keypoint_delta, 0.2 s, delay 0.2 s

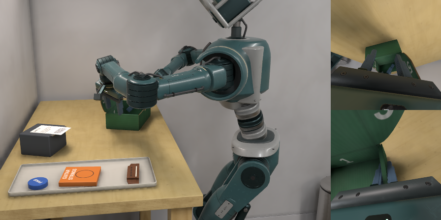R -158 483 1711, -68 72 13, 18 0 98, 9. L -194 408 1448, 4 87 48, -81 -26 53, 50. Base. Camera 512, 0 27 96, 100 0 0

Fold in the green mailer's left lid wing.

R501512500501500504499500495 L435518473513477527536448566 B500500500
